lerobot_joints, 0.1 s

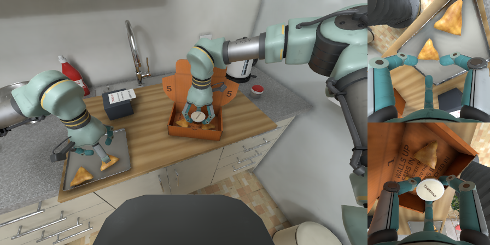R joints 111 15 -117 90 -93 84 50, 519 -54 111, -1 0 -100, -99 14 1, 42, tips 0 -26 146, 26 16 146, -25 15 146. L joints 74 59 -65 132 -136 130 126, 369 271 99, 0 0 -100, -21 98 0, 48, tips 0 32 133, 28 -16 133, -28 -16 133. Torso joints 402. Base. Head 0 47. Camera 106 2 527, 68 0 -73, 0 -100 0
{"right_j1.pos": 110.9, "right_j2.pos": 15.2, "right_j3.pos": -116.7, "right_j4.pos": 89.5, "right_j5.pos": -92.5, "right_j6.pos": 83.7, "right_j7.pos": 49.8, "right_grip.pos": 29, "right_thumb_x.pos": 0.0, "right_thumb_y.pos": -25.9, "right_thumb_z.pos": 146.3, "right_index_x.pos": 26.4, "right_index_y.pos": 16.2, "right_index_z.pos": 146.0, "right_middle_x.pos": -25.5, "right_middle_y.pos": 15.1, "right_middle_z.pos": 146.4, "left_j1.pos": 74.2, "left_j2.pos": 58.8, "left_j3.pos": -65.3, "left_j4.pos": 131.7, "left_j5.pos": -136.2, "left_j6.pos": 130.2, "left_j7.pos": 126.3, "left_grip.pos": 34, "left_thumb_x.pos": 0.0, "left_thumb_y.pos": 31.9, "left_thumb_z.pos": 132.7, "left_index_x.pos": 27.8, "left_index_y.pos": -16.4, "left_index_z.pos": 133.1, "left_middle_x.pos": -28.1, "left_middle_y.pos": -16.0, "left_middle_z.pos": 133.0, "t1.pos": 402.5, "forward.pos": 0.0, "left.pos": 0.0, "turn_left.pos": 0.0, "pan.pos": 0.0, "tilt.pos": 46.9}

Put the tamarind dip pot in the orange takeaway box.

{"right_j1.pos": 106.2, "right_j2.pos": 14.0, "right_j3.pos": -117.6, "right_j4.pos": 89.1, "right_j5.pos": -95.2, "right_j6.pos": 79.6, "right_j7.pos": 53.2, "right_grip.pos": 19, "right_thumb_x.pos": 0.0, "right_thumb_y.pos": -17.8, "right_thumb_z.pos": 143.6, "right_index_x.pos": 14.9, "right_index_y.pos": 9.2, "right_index_z.pos": 141.7, "right_middle_x.pos": -14.4, "right_middle_y.pos": 8.5, "right_middle_z.pos": 142.0, "left_j1.pos": 74.3, "left_j2.pos": 58.7, "left_j3.pos": -65.3, "left_j4.pos": 131.8, "left_j5.pos": -136.2, "left_j6.pos": 130.3, "left_j7.pos": 126.5, "left_grip.pos": 34, "left_thumb_x.pos": 0.0, "left_thumb_y.pos": 31.1, "left_thumb_z.pos": 132.7, "left_index_x.pos": 27.8, "left_index_y.pos": -16.5, "left_index_z.pos": 133.1, "left_middle_x.pos": -27.8, "left_middle_y.pos": -16.1, "left_middle_z.pos": 133.4, "t1.pos": 402.5, "forward.pos": 0.0, "left.pos": 0.1, "turn_left.pos": 0.0, "pan.pos": -0.2, "tilt.pos": 46.9}
